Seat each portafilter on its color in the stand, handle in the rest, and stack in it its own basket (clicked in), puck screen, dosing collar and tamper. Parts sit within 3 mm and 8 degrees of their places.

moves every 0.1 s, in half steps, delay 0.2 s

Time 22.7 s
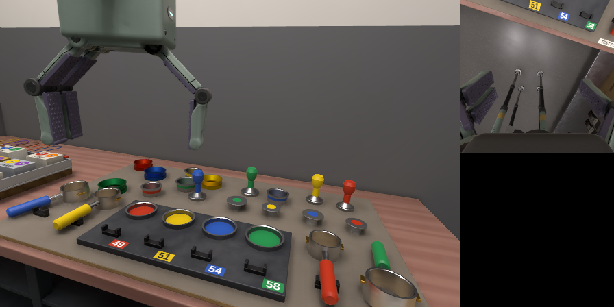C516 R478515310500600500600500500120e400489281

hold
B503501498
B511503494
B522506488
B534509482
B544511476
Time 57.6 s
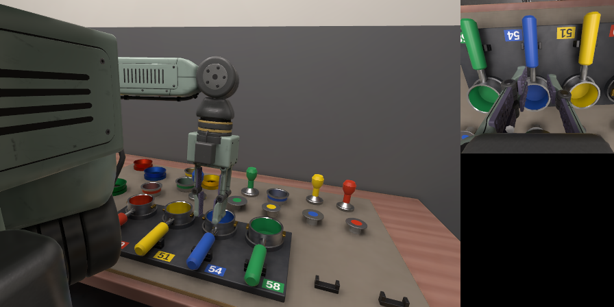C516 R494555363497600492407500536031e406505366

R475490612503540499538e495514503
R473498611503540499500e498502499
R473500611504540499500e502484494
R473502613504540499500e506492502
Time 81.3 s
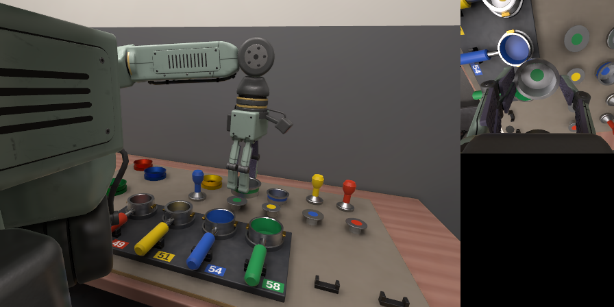C516 R516548372500600501543500590068e427500377

R530532461e537530527
R514532484e520540523
R504524495e504526512
R501514498
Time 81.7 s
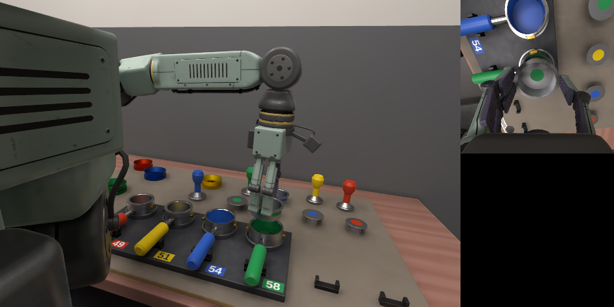C516 R524555363500600500543500590068e436504382

hold
hold
hold
R502508501500508500500
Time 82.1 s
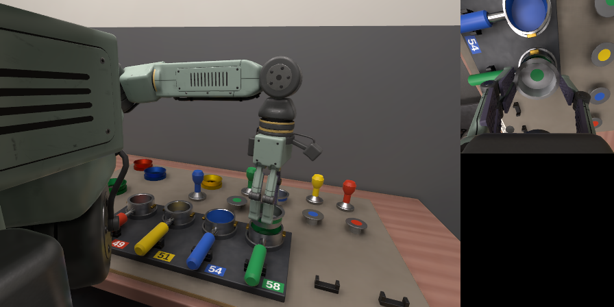C516 R524557363500600500543500590068e436505383

R502516501500518500500
R501516503500526500500
R499512502500534500500
R500512500500538500500
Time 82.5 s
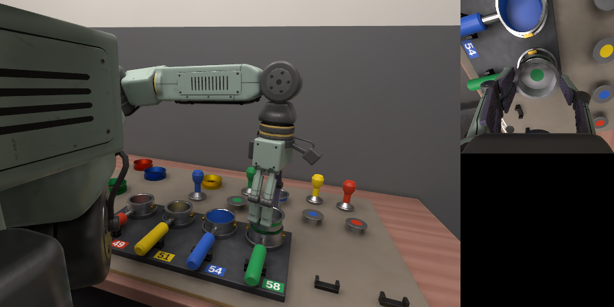C516 R524559363500600500554500584068e437508384

R500518500500536500500
R500522500500530500500
R500522500500520500500
R500514500500510500500
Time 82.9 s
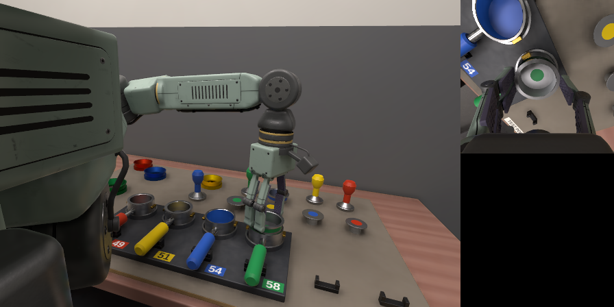C516 R524563363500600500574500568068e437513385

hold
R500502500
hold
R500502500500500500510
R500502500500500500506
hold
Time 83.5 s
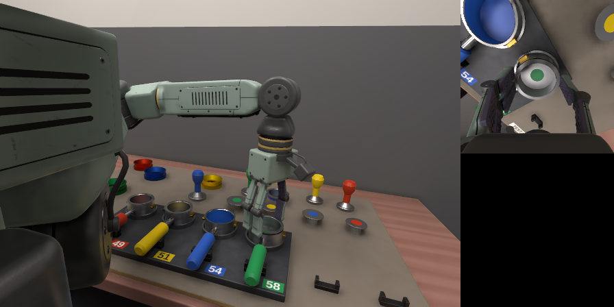C516 R524564363500600500577500564068e437514386

hold
R500498500
R500492500
R500486500
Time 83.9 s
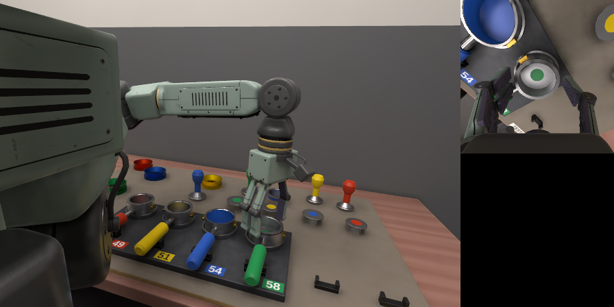C516 R524565363500600500577500564079e437514386

R500486500
R500490500
hold
hold
